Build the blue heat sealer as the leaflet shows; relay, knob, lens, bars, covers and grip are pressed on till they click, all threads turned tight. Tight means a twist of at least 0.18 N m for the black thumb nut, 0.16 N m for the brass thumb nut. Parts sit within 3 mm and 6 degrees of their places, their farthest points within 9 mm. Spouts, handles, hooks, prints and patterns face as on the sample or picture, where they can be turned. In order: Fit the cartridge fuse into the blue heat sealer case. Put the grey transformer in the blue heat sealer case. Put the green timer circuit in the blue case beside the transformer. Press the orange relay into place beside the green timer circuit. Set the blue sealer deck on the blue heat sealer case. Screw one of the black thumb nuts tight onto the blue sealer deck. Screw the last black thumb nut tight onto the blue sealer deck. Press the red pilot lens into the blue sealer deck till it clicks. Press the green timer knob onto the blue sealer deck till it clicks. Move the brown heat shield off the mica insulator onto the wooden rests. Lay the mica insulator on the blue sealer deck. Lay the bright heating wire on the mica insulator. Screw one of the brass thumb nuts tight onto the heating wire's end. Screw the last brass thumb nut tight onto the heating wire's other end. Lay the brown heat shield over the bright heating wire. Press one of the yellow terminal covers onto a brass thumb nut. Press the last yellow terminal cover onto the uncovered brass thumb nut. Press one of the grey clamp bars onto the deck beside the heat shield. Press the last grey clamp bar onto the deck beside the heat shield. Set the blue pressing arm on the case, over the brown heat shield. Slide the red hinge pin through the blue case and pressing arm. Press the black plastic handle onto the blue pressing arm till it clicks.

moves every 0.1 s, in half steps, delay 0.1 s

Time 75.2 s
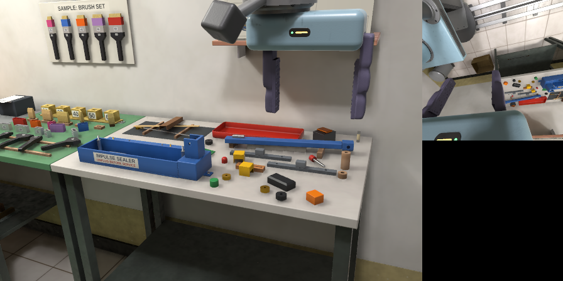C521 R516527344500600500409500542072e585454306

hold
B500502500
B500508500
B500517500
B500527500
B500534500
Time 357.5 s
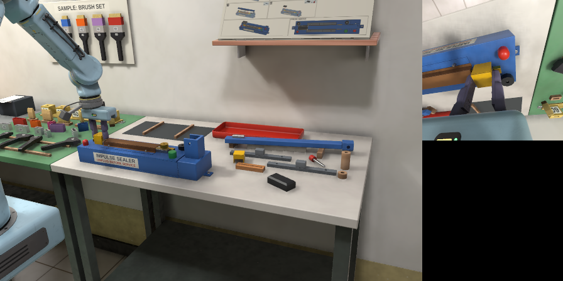C521 R405595523501600501409500542030e374484478

hold
hold
R500508500
R500502500
R500500500
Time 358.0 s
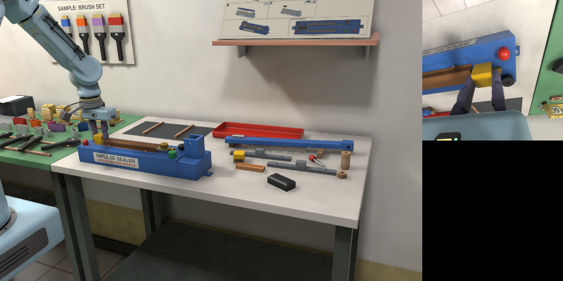C521 R405595523501600501409500542030e374484477

hold
hold
R500500500500500500510
R500500500500500500506
hold
hold
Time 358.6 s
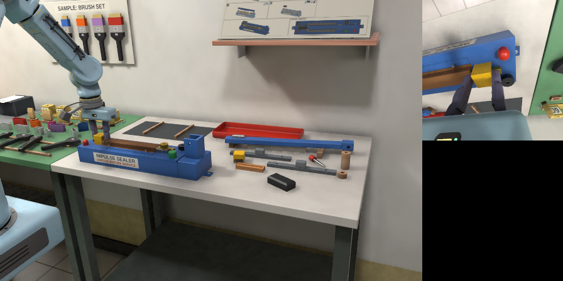C521 R405595523501600501409500542036e374484477

R500500500
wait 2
R498498500500500500506
R498492502
R498480502
R500468504500498500500
R510466514500496500500
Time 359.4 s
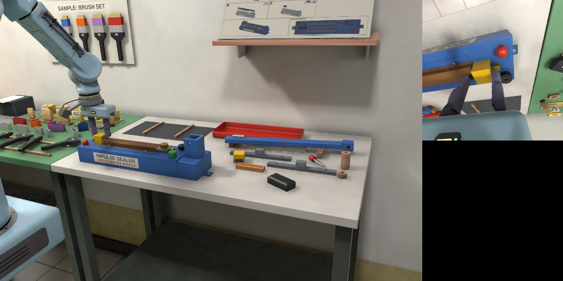C521 R405591524501600501409500542042e373482476

R524470530500492500500
R544482554500482500500
R560498574500476500500
R562524574500476500500e546562550
R554546566500478500500
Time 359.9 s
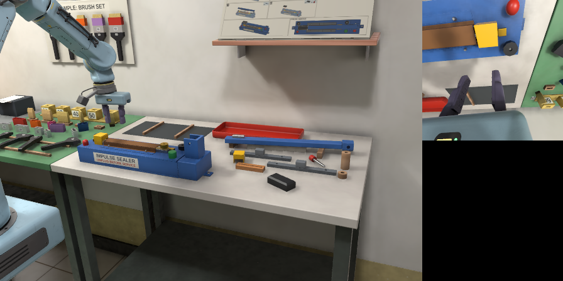C521 R418589539501600500404501526042e382490482

R534554544500486500500
R520550524500494500500
R508530510
hold
hold
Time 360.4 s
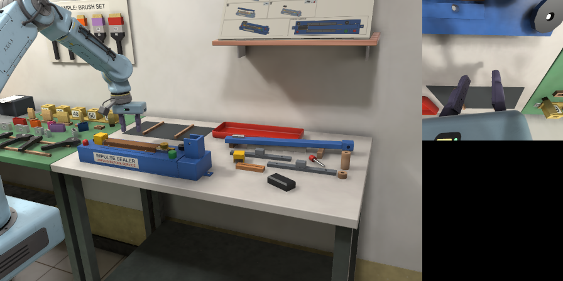C521 R423598545501600500402501520042e388500489

hold
hold
B500495500
B500486500
B500476500
B500467500
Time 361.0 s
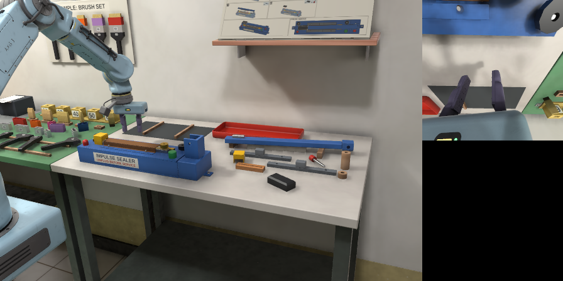C521 R426598543501600500402501520042e392500486

B500459500
B500452500
B500446499
B500440499
B500437500
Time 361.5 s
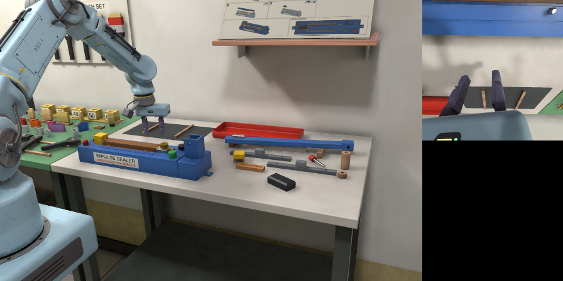C521 R453598531501600500402501520042e417500475

B501435500
B501435500
B500436500
B500437500
R500500500 B500441499
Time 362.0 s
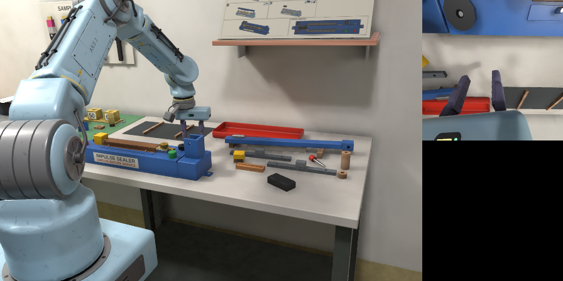C521 R485598516501600500402501520042e450500460

B500446499
B500453500
B500460500
B500468500
B500477500
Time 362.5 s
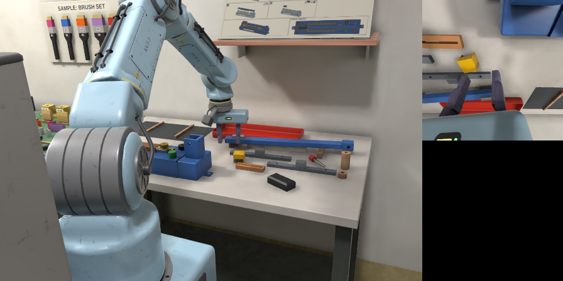C521 R507598506501600500402501520042e472500449

B500486500
hold
hold
hold
hold
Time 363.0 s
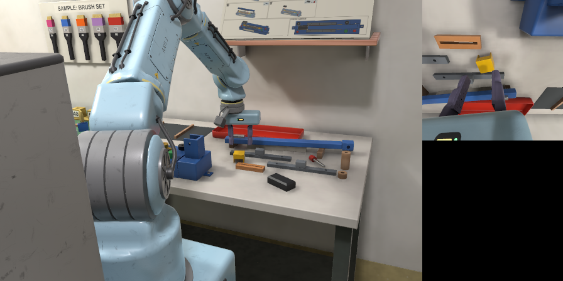C521 R511598504501600500402501520042e475500448

hold
hold
R498518500
R498534500500498500500
R498544500
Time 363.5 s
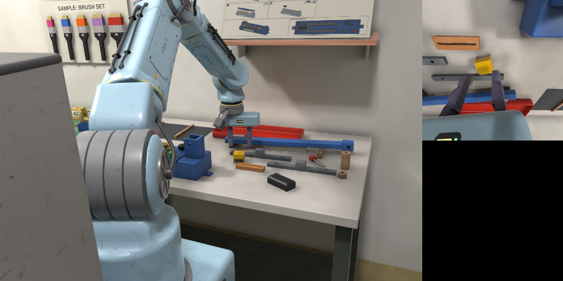C521 R511602504501600500402501520042e476502449

R500544500
R500534500
R504520500
R504510498
R502504500
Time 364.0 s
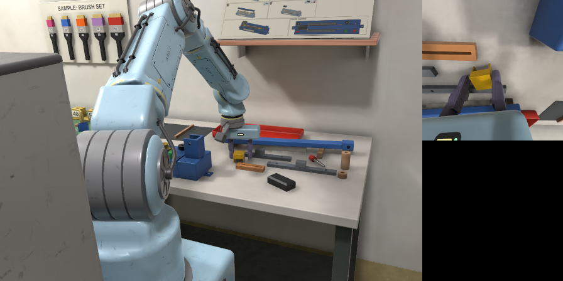C521 R511610504501600500402501519042e477507451

hold
hold
R500500500500500500480
hold
hold
hold
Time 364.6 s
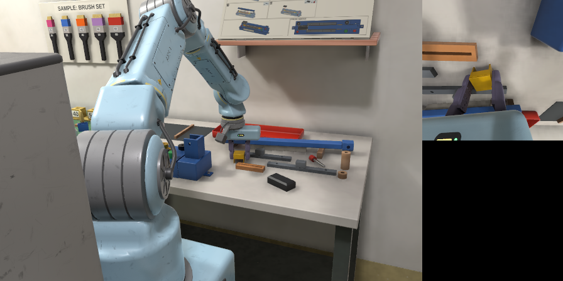C521 R511610504501600500402501519030e477507451

hold
hold
hold
hold
R500490500
R498478500
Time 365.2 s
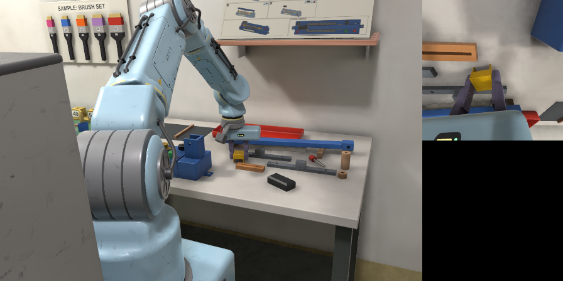C521 R511609504501600500402501519030e477506451

R496462498500498500500
R492446498500496500500
R482422496500490500500
R470404494500484500500
R460398492500478500500
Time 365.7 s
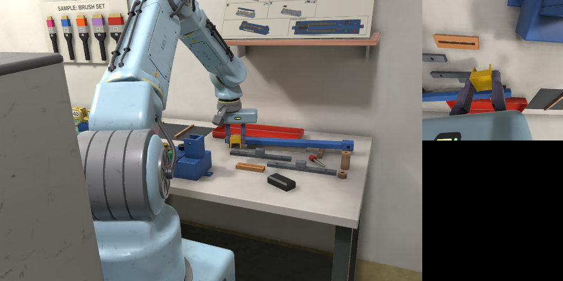C521 R507591503501600501401501512030e474495444

R452404490500470500500
R440434486498454500500e470452462
R426462484498438500500
R408484483500424500500
R398496481500414500500
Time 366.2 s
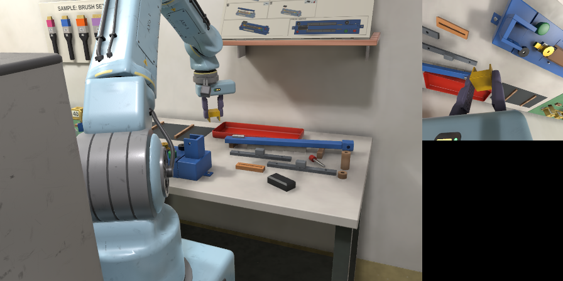C521 R488575500501600501407501463030e466481434

R396506479500412500500
R398516481500416500500
R412534483500432500500
R432550486500454500500
R452554492498472502500
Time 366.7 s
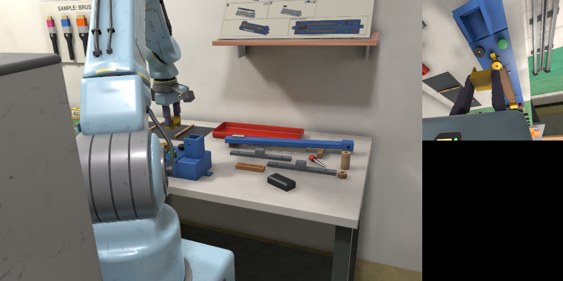C521 R463582495501600501452501412030e460480432

R472542494500486500500
R490522498500494500500
hold
R502500500
hold
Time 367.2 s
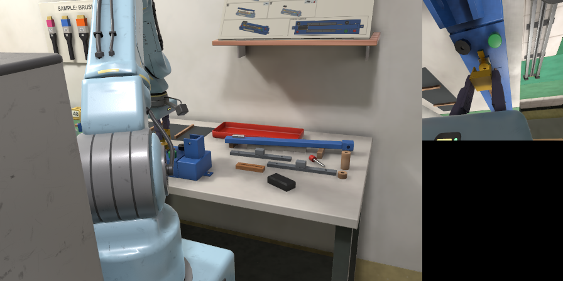C521 R460588494500600501458501409030e459482434

hold
R500504500502500500500
R500510500
R502512500502500502500
R502512500
R500510500
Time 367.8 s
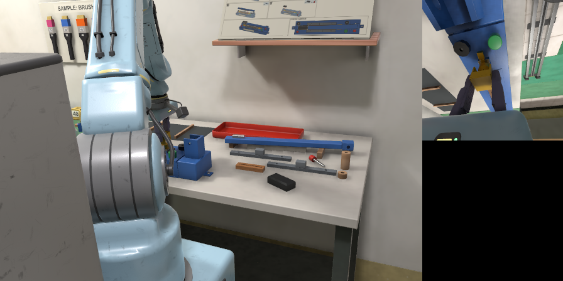C521 R460590494499600502458502409030e460483435

R498510500
R500512500
R502512500
R500510500
R500510500
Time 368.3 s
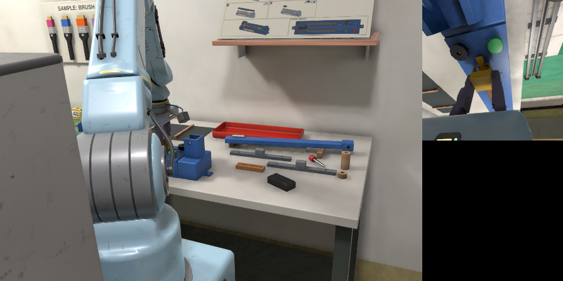C521 R460593494499600502458502409030e460484437

R500512500e492508506
R500512500
R500514500
R500518500
R500500500498500500500
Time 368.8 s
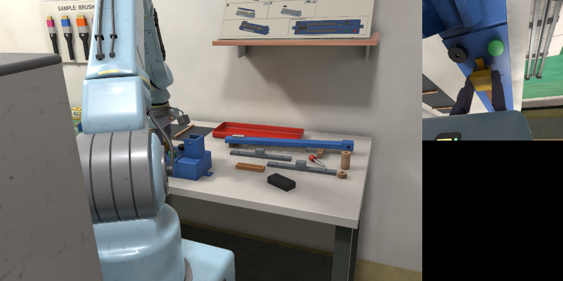C521 R460594494499600504458503409030e459485437

hold
hold
hold
R500500502
hold
R498496500
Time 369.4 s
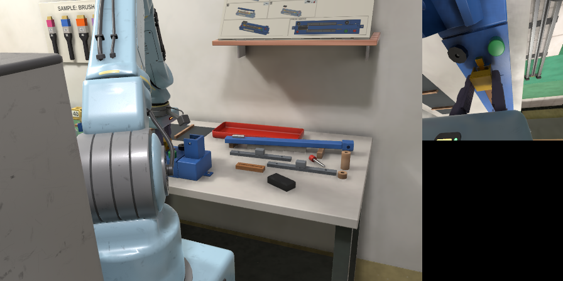C521 R460595494499600502458502409030e459485437

R498486498
R500478498
R500474500498500500500
R500478500
R500488500
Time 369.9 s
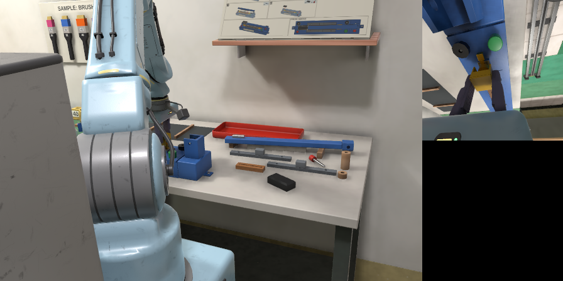C521 R460589494499600502458501409030e459482435

hold
R500500502
hold
R500502500
R500506500
R500508500
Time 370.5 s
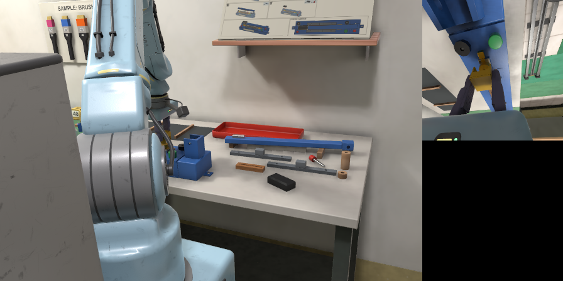C521 R460589494499600502458501409030e459483435

R500510500
R500512500
R500512500
R500512500
R500510500502500500500
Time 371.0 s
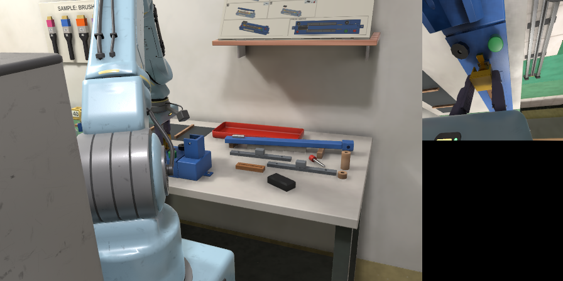C521 R460592494499600502458501409030e459484436

R500510500
R500512500
R500512500
R500512500
R500510500
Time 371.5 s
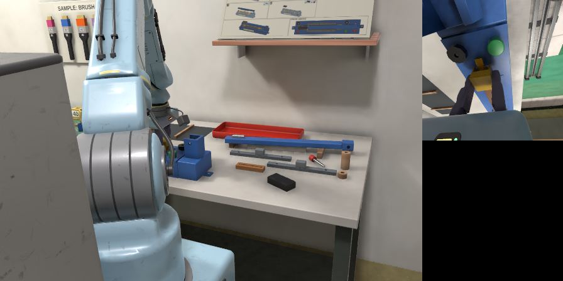C521 R460595494499600502458502409030e459486438

R500510500
R500508500
hold
hold
R500512500
R500518500
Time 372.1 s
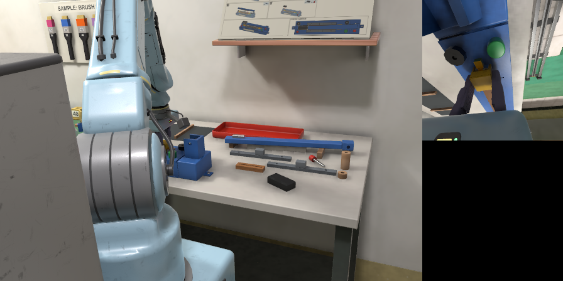C521 R460597494500600503458502409030e459486438

hold
hold
R500510500
R500502500
hold
hold
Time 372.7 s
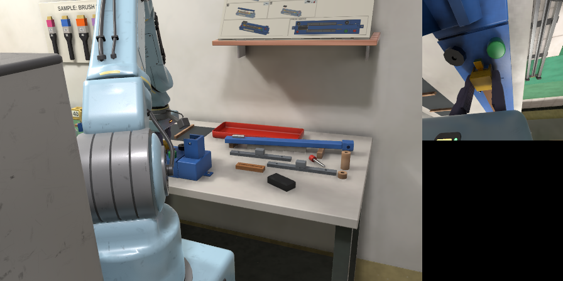C521 R460597495500600502458502409030e459486438

R500502500500500500510
R500502500500500500506
hold
hold
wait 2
R500494498
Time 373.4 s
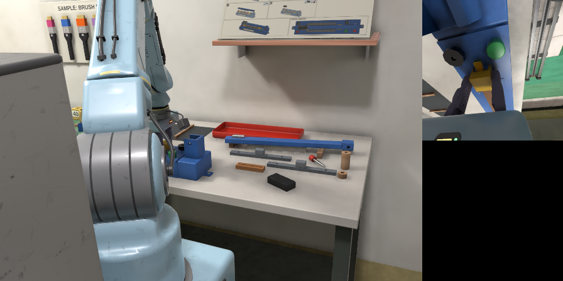C521 R460597494500600502458502409036e459487438

R500486498
R498472498
R500458498
R514448496500504500500
R534446496500512500500
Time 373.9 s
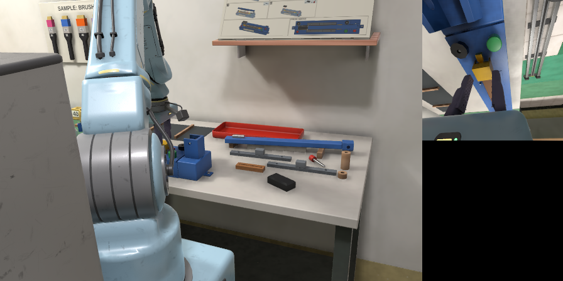C521 R461588494500600502457502410036e460481434

R566456496498524500500
R594464493498536500500e532482484
R612478491500548500500e536490492
R618488491500560500500e540498498
R620496491498566502500e540506506
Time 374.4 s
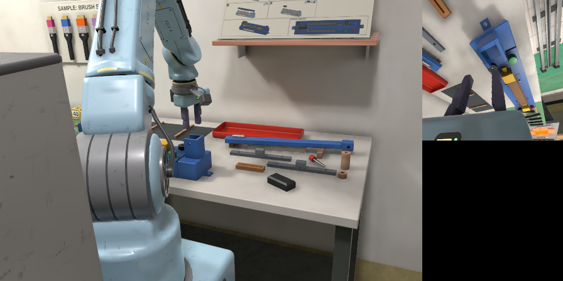C521 R486580491500600502426501432036e469477430

R622498491498570500500
R622500491500570500500
R620502491500568500500
R622500489500568500500
R622504491500568500500
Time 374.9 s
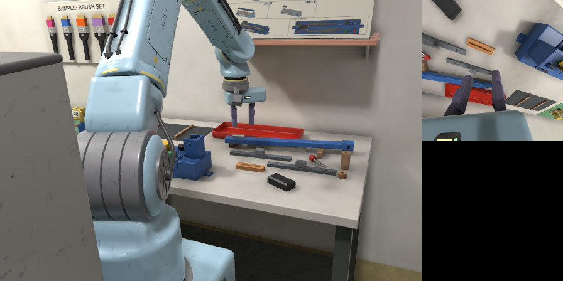C521 R523579488500600501400500500036e482482433

R618518491500562500500
R612538491498556500500
R596564493498544498500
R574578496500528498500e544566534
R552568496500518500500e534556526
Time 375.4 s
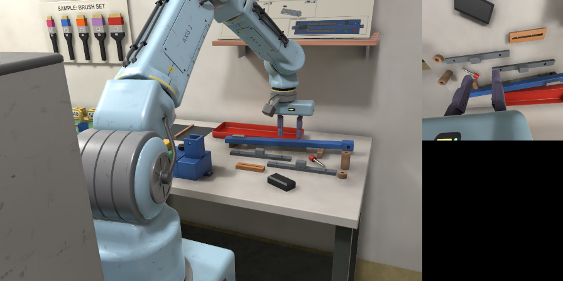C521 R549594486501600500408500540036e496497441

R534544498500510500500
R516520498
hold
hold
hold
R500516502
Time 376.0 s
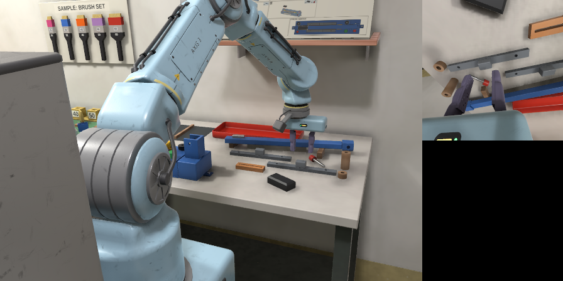C521 R552598486501600500410500543036e499502443

R500534502502498500500
R502546502
R502544500
R502532498
R504520498
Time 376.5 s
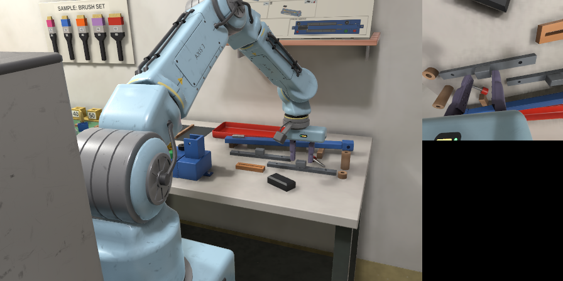C521 R552607486501600501409500542036e502507445

R502510500
hold
hold
hold
R500500500500500500482
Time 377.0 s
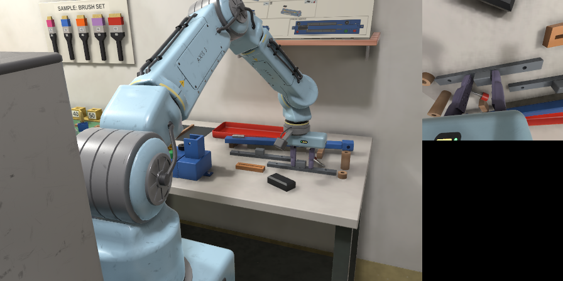C521 R553609486501600501409500542036e503508445

hold
hold
hold
hold
hold
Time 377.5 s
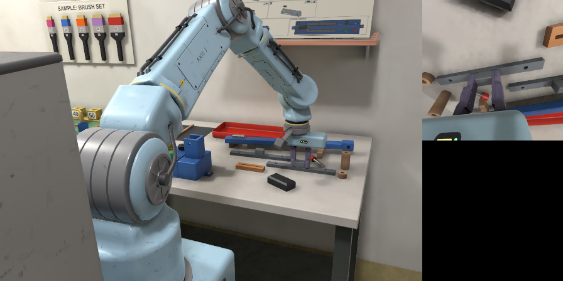C521 R553609486501600501409500542026e503508445

hold
R500500500500500500490
hold
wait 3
R500490500
R500478500
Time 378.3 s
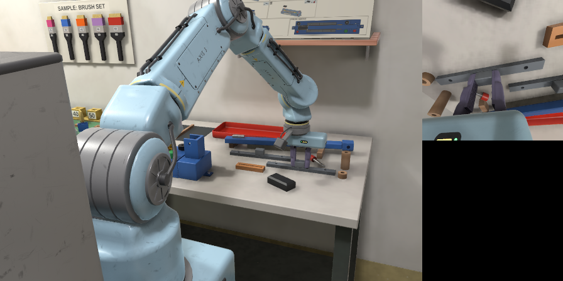C521 R553609486501600501409500542026e502508445

R500458498
R500438500
R500412500
R498398500
R488394500
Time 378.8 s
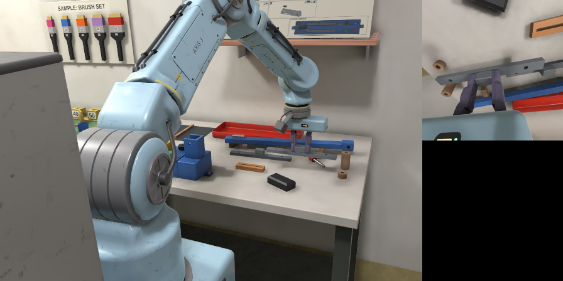C521 R553592486501600501409500542026e499497440

R472400504
R438432510
R408468515e430466494
R386492517
R380498517
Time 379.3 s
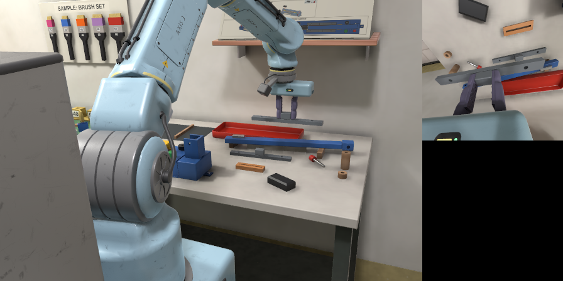C521 R536574488501600501409500542026e484485436

R380500517
R380500519
R380502519
R380500517
R378500517
